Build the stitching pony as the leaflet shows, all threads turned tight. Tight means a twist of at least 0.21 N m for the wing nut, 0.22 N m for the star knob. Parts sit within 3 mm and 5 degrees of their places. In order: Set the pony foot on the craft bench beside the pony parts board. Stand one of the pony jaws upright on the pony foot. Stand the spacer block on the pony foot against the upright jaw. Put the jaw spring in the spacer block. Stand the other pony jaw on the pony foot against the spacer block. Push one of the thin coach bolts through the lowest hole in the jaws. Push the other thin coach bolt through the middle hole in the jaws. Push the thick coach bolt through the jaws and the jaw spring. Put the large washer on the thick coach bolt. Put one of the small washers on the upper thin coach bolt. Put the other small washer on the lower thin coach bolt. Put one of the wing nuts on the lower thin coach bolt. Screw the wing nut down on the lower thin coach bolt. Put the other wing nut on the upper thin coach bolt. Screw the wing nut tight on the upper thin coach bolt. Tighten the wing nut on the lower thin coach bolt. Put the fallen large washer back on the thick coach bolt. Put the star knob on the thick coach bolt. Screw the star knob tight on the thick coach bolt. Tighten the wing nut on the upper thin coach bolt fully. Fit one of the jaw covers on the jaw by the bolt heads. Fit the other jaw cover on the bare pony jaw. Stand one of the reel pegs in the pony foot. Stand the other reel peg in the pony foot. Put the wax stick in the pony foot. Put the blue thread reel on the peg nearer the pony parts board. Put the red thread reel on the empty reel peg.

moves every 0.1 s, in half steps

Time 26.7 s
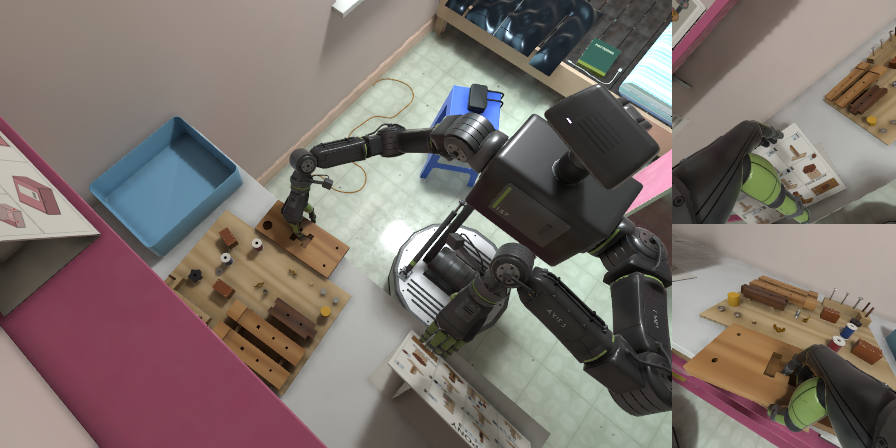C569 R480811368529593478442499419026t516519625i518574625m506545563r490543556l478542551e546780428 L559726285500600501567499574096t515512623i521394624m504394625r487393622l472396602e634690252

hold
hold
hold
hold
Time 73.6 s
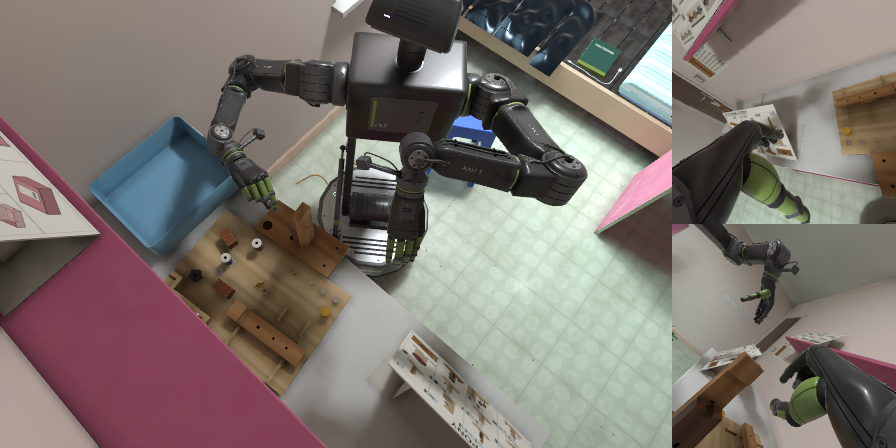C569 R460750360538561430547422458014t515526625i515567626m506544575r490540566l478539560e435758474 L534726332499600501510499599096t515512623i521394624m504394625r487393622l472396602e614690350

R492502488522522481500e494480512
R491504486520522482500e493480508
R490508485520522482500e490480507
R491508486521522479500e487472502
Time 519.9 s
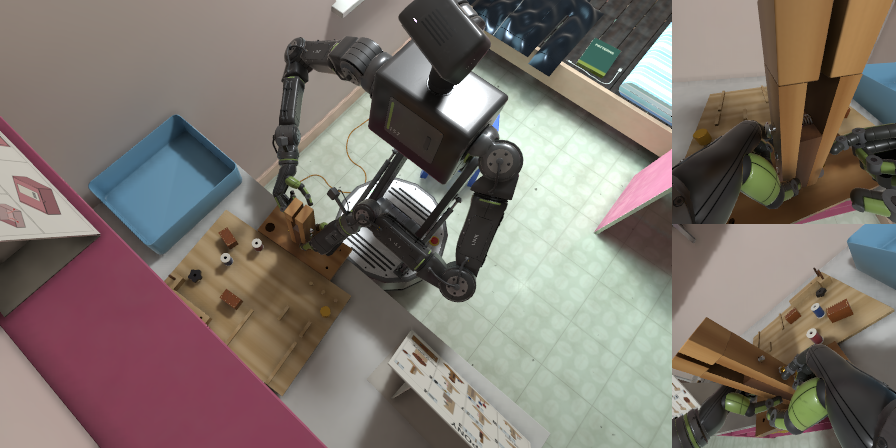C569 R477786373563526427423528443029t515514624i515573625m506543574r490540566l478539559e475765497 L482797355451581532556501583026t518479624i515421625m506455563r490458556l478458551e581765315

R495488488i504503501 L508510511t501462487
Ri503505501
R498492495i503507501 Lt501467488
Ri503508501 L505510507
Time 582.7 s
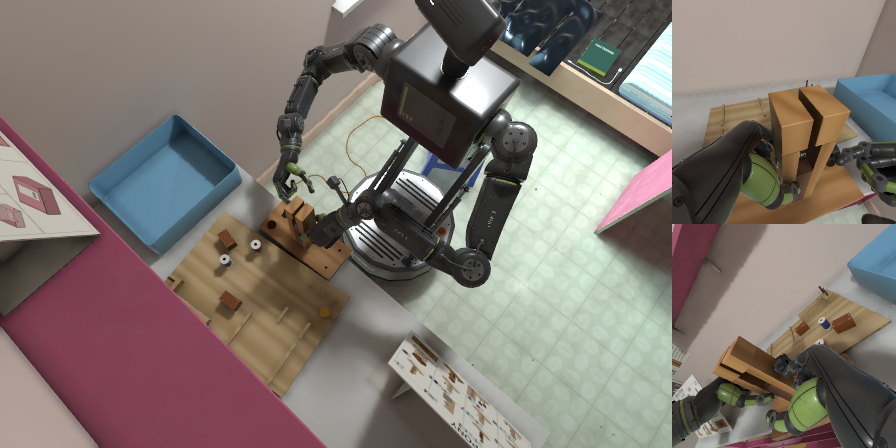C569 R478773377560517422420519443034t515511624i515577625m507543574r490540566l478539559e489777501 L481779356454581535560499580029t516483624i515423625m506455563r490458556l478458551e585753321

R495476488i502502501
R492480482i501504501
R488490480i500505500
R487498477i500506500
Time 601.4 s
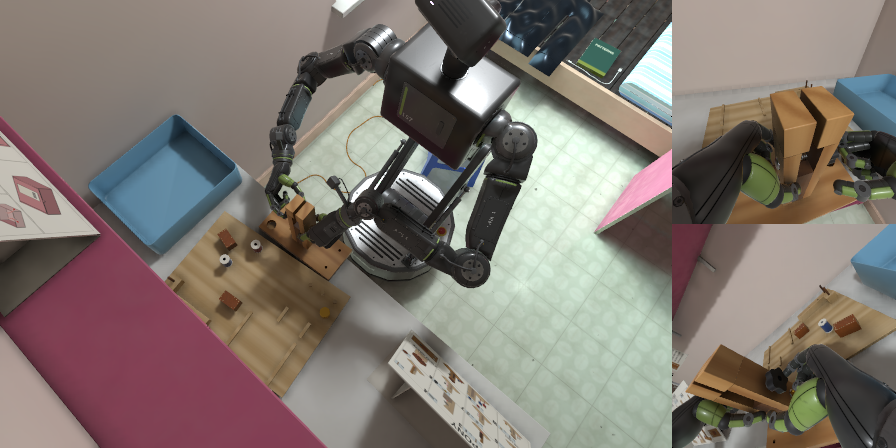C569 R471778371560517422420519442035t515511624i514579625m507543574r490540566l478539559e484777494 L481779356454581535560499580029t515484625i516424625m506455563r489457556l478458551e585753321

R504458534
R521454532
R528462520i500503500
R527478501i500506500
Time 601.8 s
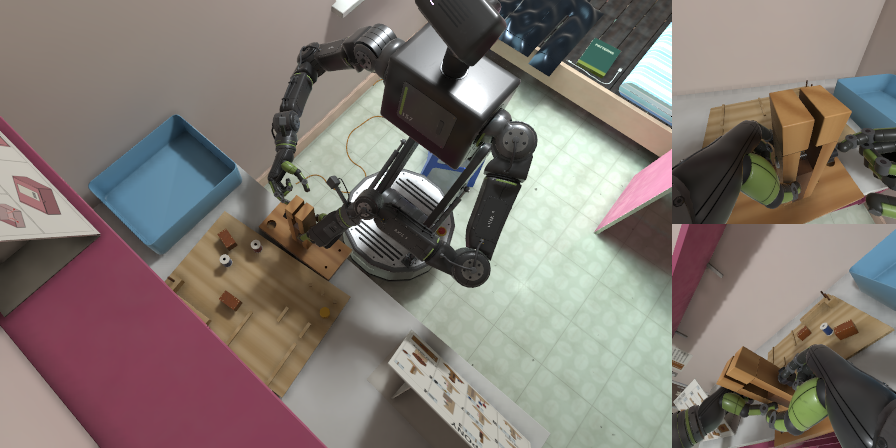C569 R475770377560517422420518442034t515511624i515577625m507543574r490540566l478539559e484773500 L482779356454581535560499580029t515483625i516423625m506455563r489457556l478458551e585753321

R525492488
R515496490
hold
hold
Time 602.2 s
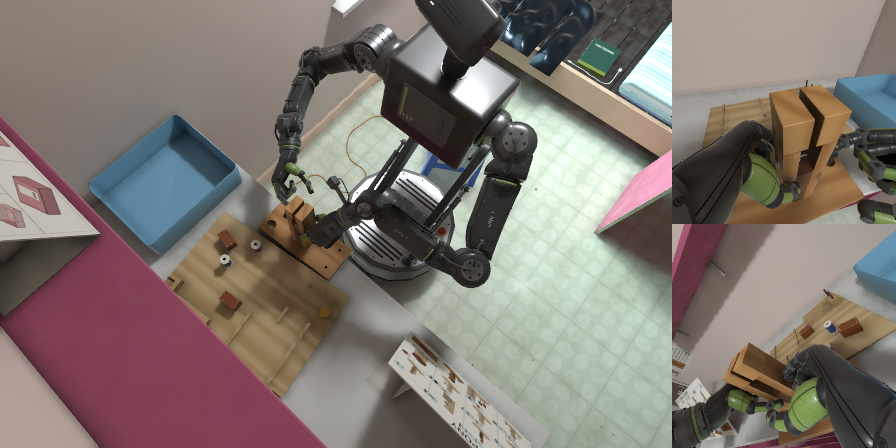C569 R477770375560517422420518442036t515511624i515581625m507543574r490540566l478539559e485775499 L481779356454581535560499580029t516483625i516423625m506455563r489457556l478458551e585753321

R496502491
R491506484
R490506481
R491506484i499504501
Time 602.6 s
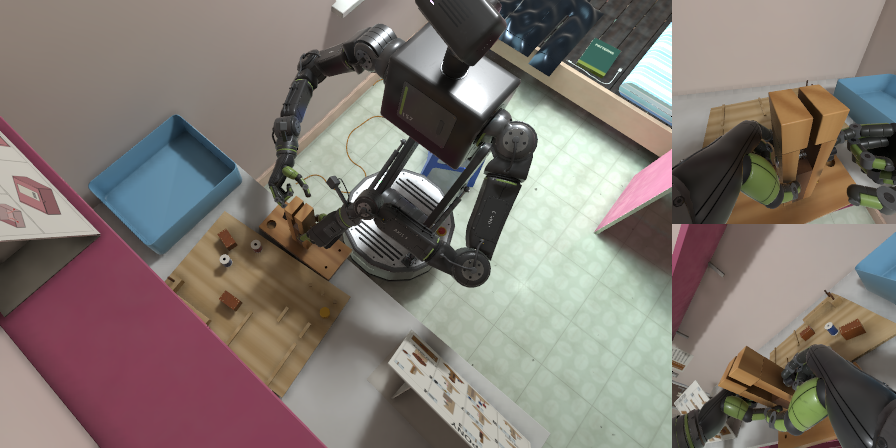C569 R475770372560516422420518442033t515511624i516575624m507543574r490540566l478539559e484776496 L481779356454581535559499580029t516482624i515422626m506455563r489457556l478458551e585753321

R495506488i498508501
Ri498510501
Ri498512500
Ri498513500
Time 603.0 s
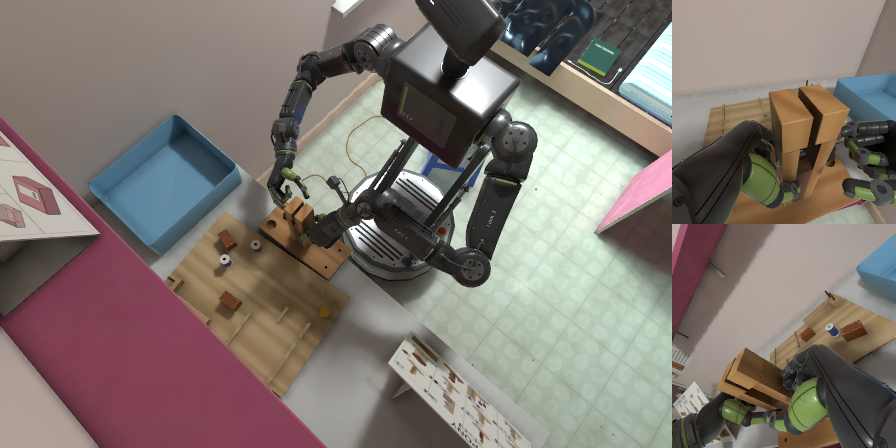C569 R474770371560516422420517442034t515511624i516576625m507543574r490540566l478539559e484777495 L481779356454581535559499580029t516482624i515422626m506455563r489457556l478458551e585753321

Ri497513500
R501506498i497514500
R498512495i497514500
R494518490i497514499
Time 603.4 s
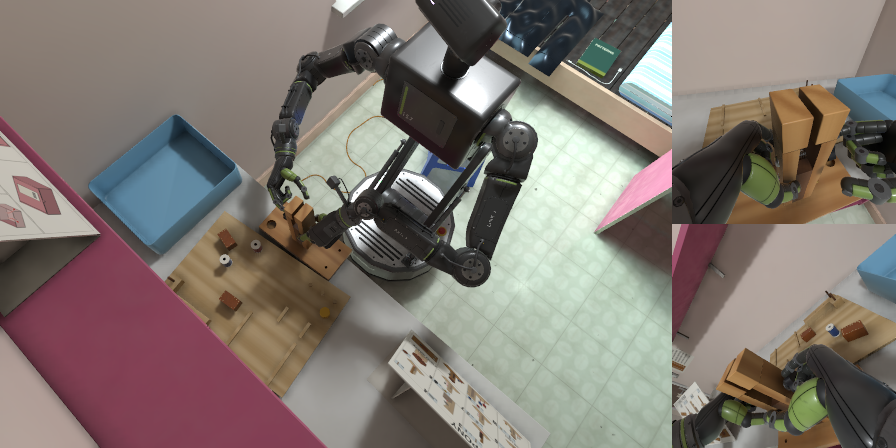C569 R474771371560516422420517442035t515511624i516580626m507543574r490540566l478539559e484777494 L482779356454581535560499580029t516482624i516422626m506455563r489457556l478458551e585753321

R494522490i496514499
R495522493i496511499
Ri496506499
Ri497500499
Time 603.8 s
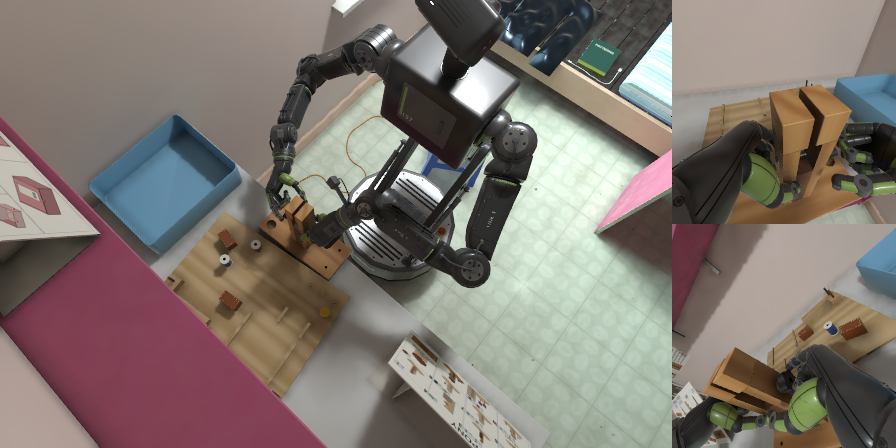C569 R473774369560516422420518442042t515511624i512593625m507543574r490540566l478539559e483777493 L481779356454581535560499580029t516483624i516423625m506455563r489457556l478458551e585753321

Ri500493500
Ri502491501
Ri503489501
R504500502i503489501
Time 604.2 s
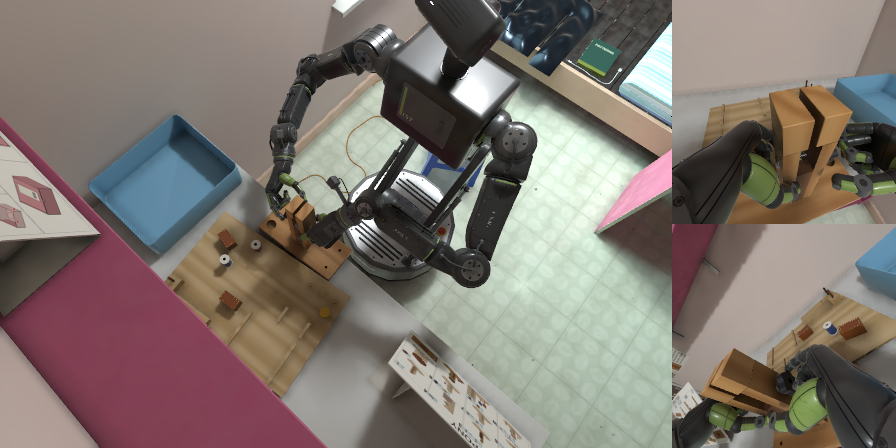C569 R473774369560517422420518442040t515511624i514589625m507543574r490540566l478539559e484777493 L482779356454581535560499580029t515483624i516424625m506455563r489457556l478458551e585753321

R504506500i502488500
R504512500i501488500
R507514504i501488500
R509514505
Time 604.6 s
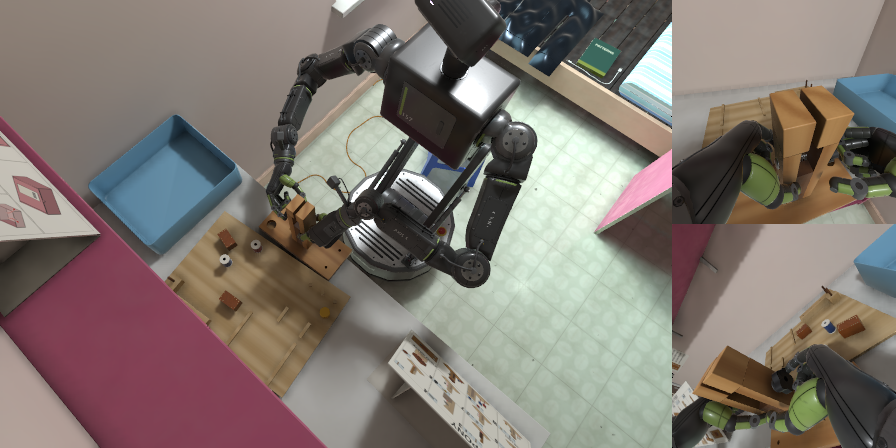C569 R473777370560517422420518442037t515511624i515583625m507543574r490540566l478539559e484778493 L482779356454581535560499580029t515484624i516424625m506455563r489457556l478458551e585753321

Ri501491499
R505502503
hold
Ri500493500
R501498503 Lt502488498i500510498
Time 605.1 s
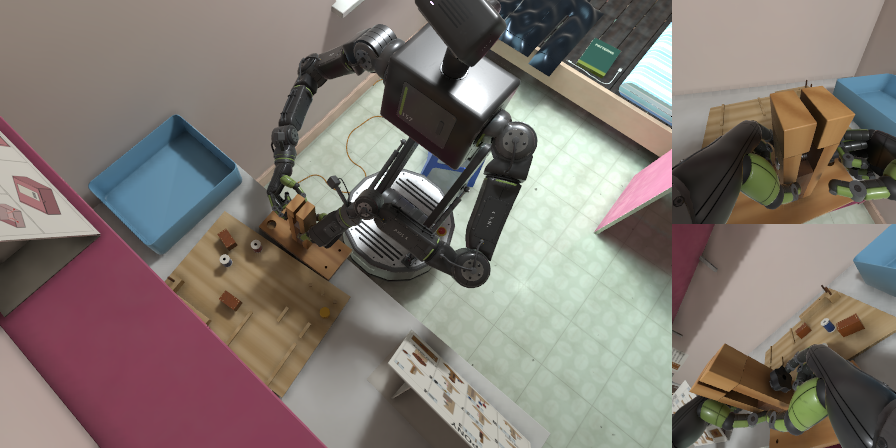C569 R473778370560517422420518442036t515511624i516581625m507543574r490540566l478539559e484778494 L482779356454581535560499580030t515484624i516424625m506455563r489457556l478458551e585753321

R489496503
R483490507i499493500e481482506
R493478526
R510466541i500496500
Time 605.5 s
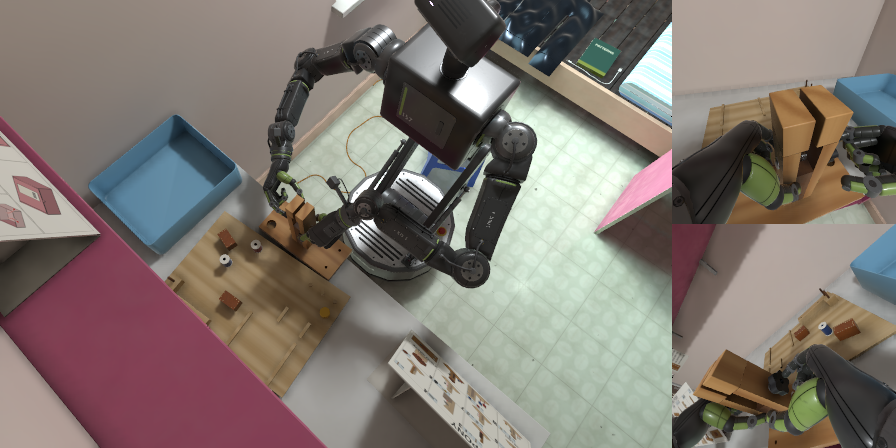C569 R471775373560517422420519442034t515511624i514577626m507543574r490540566l478539559e482774496 L481780356454581535560499580030t516484624i515424625m506455563r489457556l478458551e585753321

R527466542i500498500
R535472528i500504500
R533484506i500506500
R526492489
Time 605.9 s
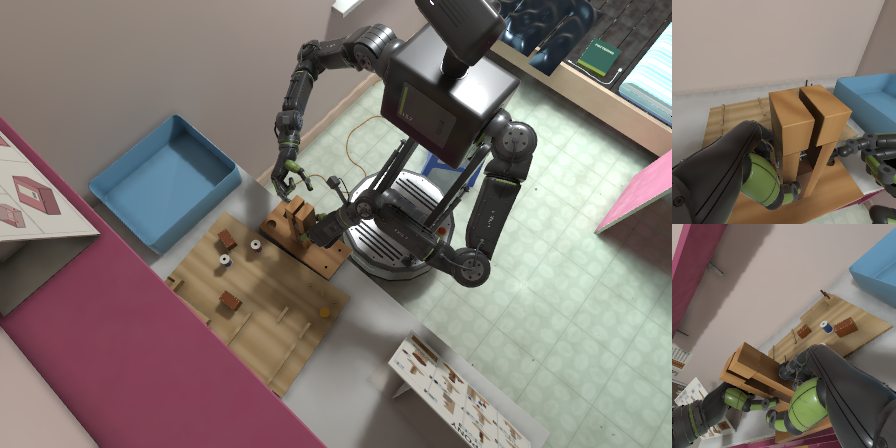C569 R477771377560517422420518442035t515511624i515580626m507543574r490540566l478539559e484772502 L481780356454581535560499580029t516483624i515423625m506455563r489457556l478458551e585753321

Ri500503500
R506498497
hold
hold
R496498491i500502500 Lt501488499i501512499
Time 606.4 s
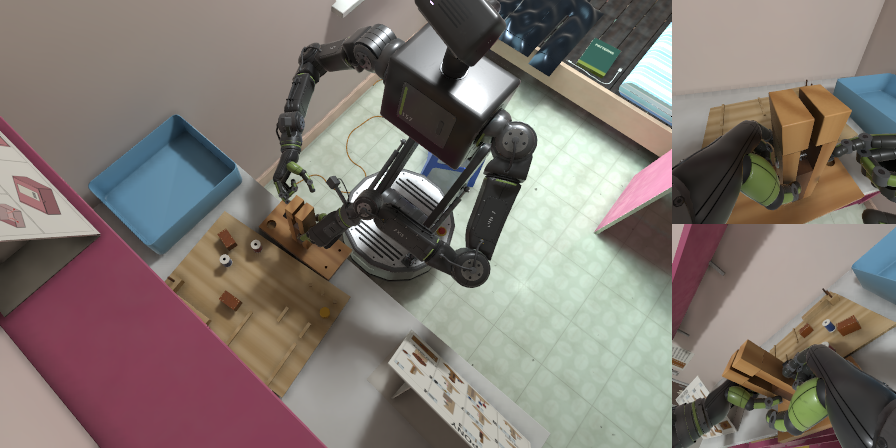C569 R478771376560517422420518442036t515511624i515581626m507543574r490540566l478539559e485774501 L481780356454581535560499580029t516483624i515423625m506455563r489457556l478458551e585753321

R490498481
R486500479
R489500483
R495500488i499507500
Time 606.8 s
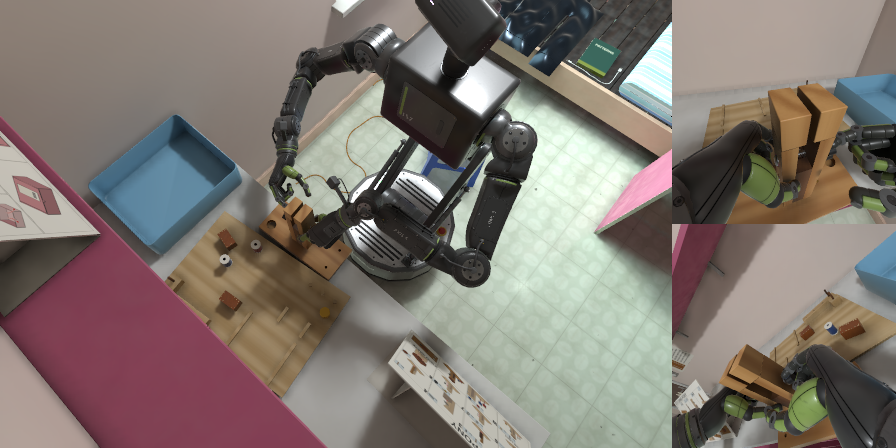C569 R475770373560516422420518442033t515511624i516574625m507543574r490540566l478539559e483775497 L481779356454581535560499580028t516481624i515421626m506455563r489457556l478458551e585753321

Ri499510500 Lt500491499
R502502496i499512500
Ri498514500
R500502496i498515500
R496508491i498516500
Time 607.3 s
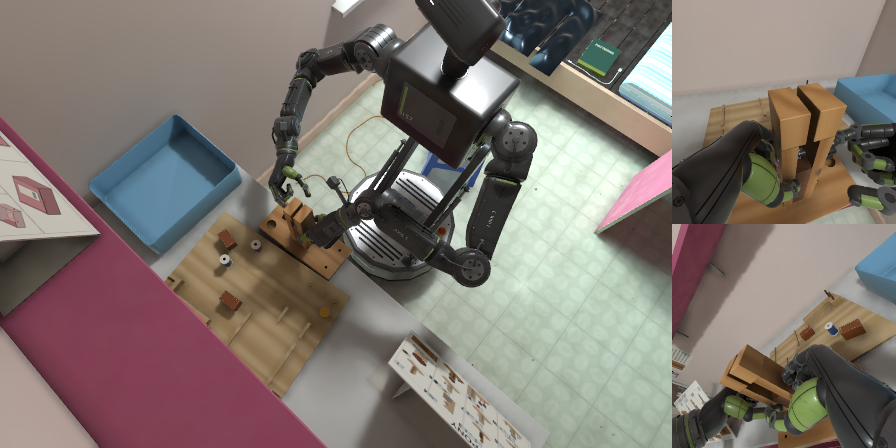C569 R475770373560516422420518442033t515511624i516575625m507543574r490540566l478539559e483775496 L481779356454581535559499580028t516481624i515421626m506455563r489457556l478458551e585753321

R492514485i498517499
R491520484i498519499 Lt499493499i502516498
R492526485i497521499
R495526488i496524500
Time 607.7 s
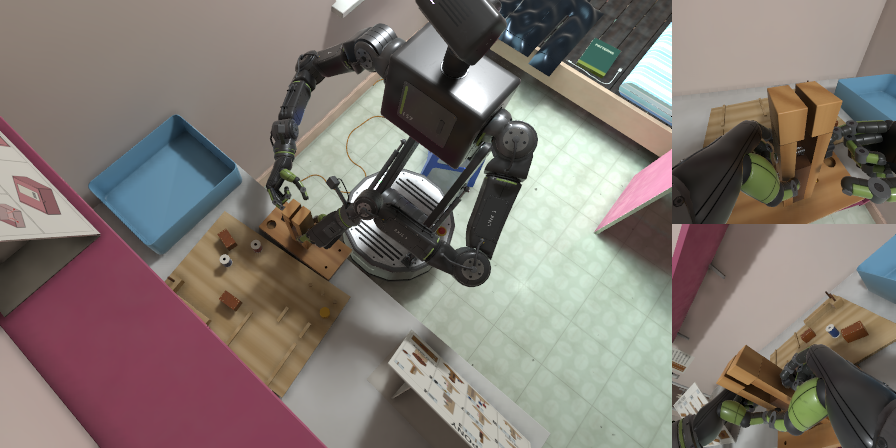C569 R473771371560515421420516442032t515511624i518572624m507543574r490540566l478539559e482776494 L481779356453581535559500581027t516479624i515418626m506455563r489457556l478458551e585753321

Ri496527499 Lt498496499
Ri493529499
Ri492530498
Ri491531497 Lt499496499
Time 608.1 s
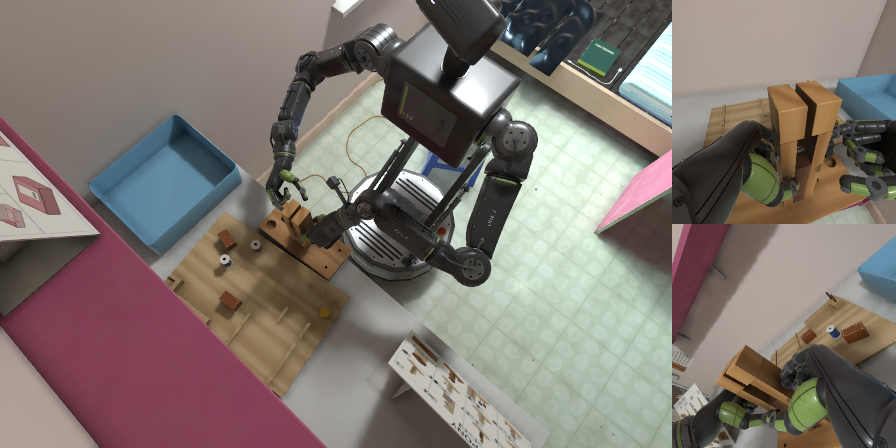C569 R473771370560515421420515442033t515511624i519575625m507543574r490540566l478539559e482776494 L481779356453581535559500581027t515478624i515418626m506455563r489457556l478458551e585753321

Ri490531496
Ri490532495
R500522496i489533495 Lt500497500i501514499
R503514499i490534494 Lt500499500i500505500
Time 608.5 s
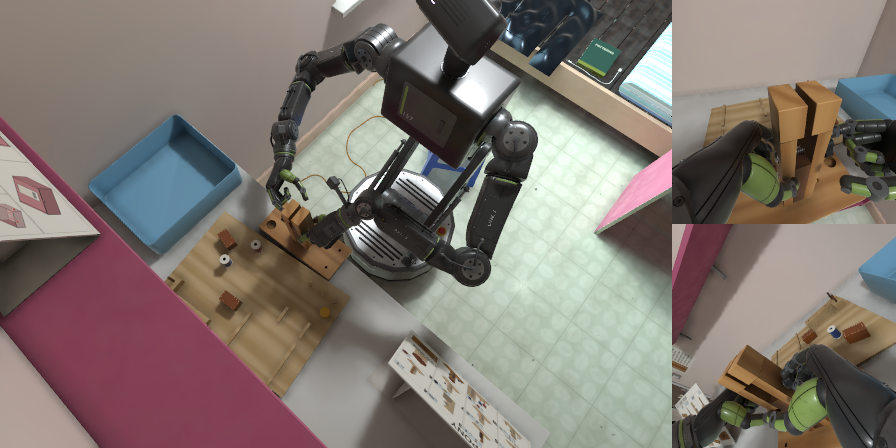C569 R474771370560515421420515442034t515511624i517578626m507543574r490540566l478539559e482776494 L481779356453581534559500581027t515478624i516417626m506455563r489457556l478458551e585753321

R505504503i489534494 Lt500501500i500499500
R506498506i489531493 Lt500504500i500498500
R502494508 Lt500506500i500497500
R485496510i491516494 L503496499t500512501i500496500m500501505r500502503l500502504
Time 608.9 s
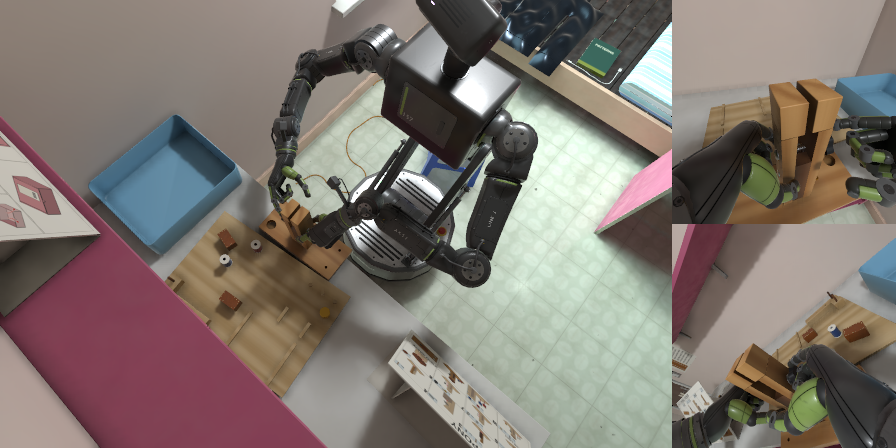C569 R475768372560516422420517442048t515511624i511604622m507543574r490540566l478539559e482775495 L482780356454581535560499580033t515482624i515413626m506455563r489457556l478458551e585753321

R469498511i494505497 L504494497t500511500i500495499m500501506r501503504l500501503
R469506499i501485503 Lt500508500i500499499m500500506r500501505l501502506
R477520488i504476505 Lt500504500i500504500m500500506r500500503l501500503
R491516488i504478504 Lm500500505r500500502l500500503
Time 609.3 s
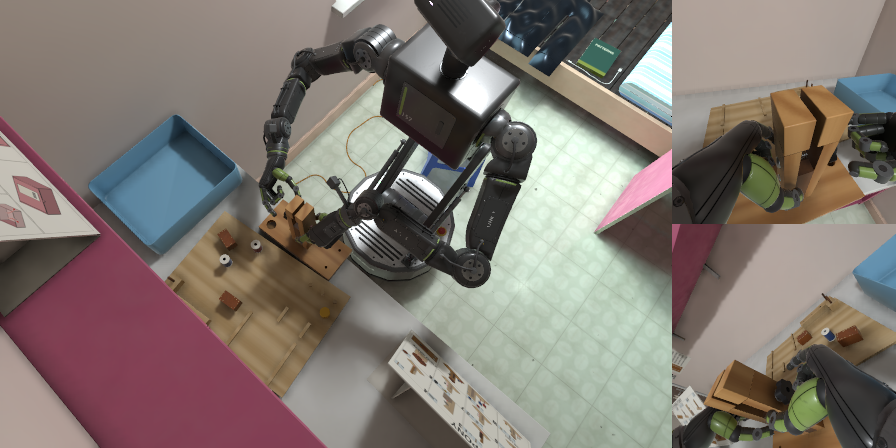C569 R468772371560517422421518442041t515511624i513590625m507543574r490540566l478539559e480773495 L482779356454581535560499580043t515492624i515412625m506456571r490459562l479460556e586753321

Lm500501504r500500502l500500502
Lr500500502
Ri501498500 Lm500500501r500500502
Lr500500502l500500501
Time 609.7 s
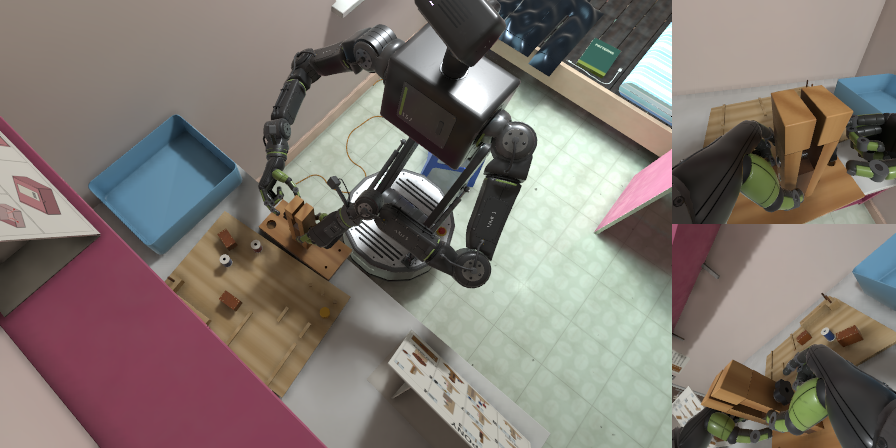C569 R468772371560517422420518442037t515511624i515582625m507543574r490540566l478539559e480773494 L482779356454581535560499580042t515493624i515414626m506456574r490459564l478460558e586753320

L502498501500502500500r500500502
Lt500498500i500501500l501501501
R507502495 Lt500496500i500503500l501501501
R516510491501498503500 L502496501t500496500
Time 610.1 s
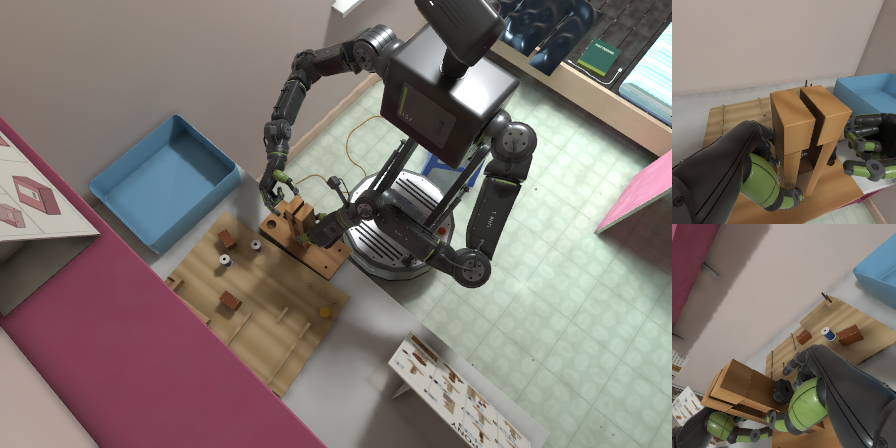C569 R469773370561517422421518442036t515511624i515582625m507543574r490540566l478539559e480774494 L482779356454581536560499580039t515490624i516416626m506456574r490459565l479461559e586753320

R521510486 L501496503497500501500t500496500i500503500
R520502488 Lt500496500i500504500
R515498492 L502498501500500500500i500504500
Lt500497500i500504500
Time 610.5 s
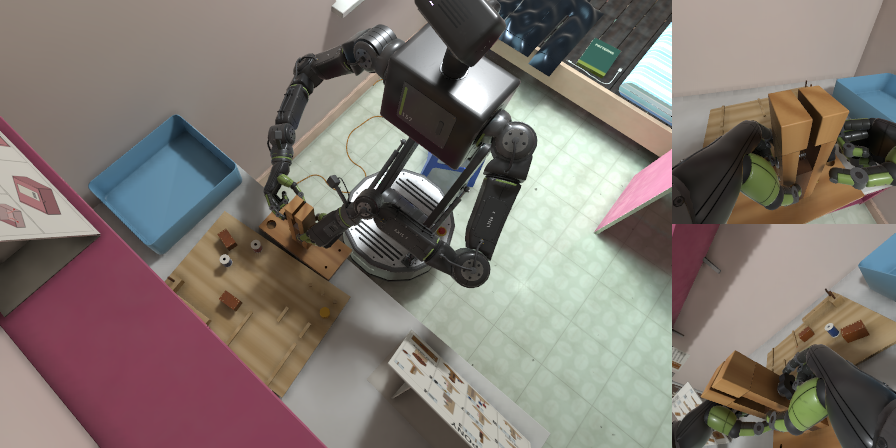C569 R472774368561518423421518442036t515511624i515582625m507543574r490540566l478539559e481776492 L482779356454582535560500580033t515486624i516420626m506456574r490459566l479461560e585752321

Lt500497500i500505500
Lt500496500i500505500
Lt500496500i499500500
L504498502t500492499i500510498
L504500502t502477495i503525494m500500497r500500498l500500498
L504502500t503464489i505538487r500500497l501500497
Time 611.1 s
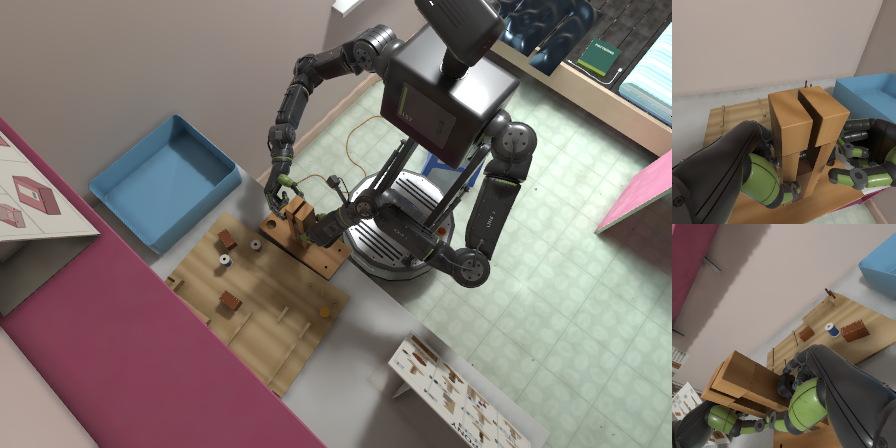C569 R472774368561518423421518442036t515511624i515582625m507543574r490540566l478539559e481776492 L481779356454582535560500580028t515482624i515423625m506456572r490459565l479461559e585753321

L504502500t503462487i505539486m500500497
R503496499 L504504502t503461487i505540485m500500497r500500497l501499497
L502506501t503462487m500500497r500500497
L502506501i503541485m500500497l500500498
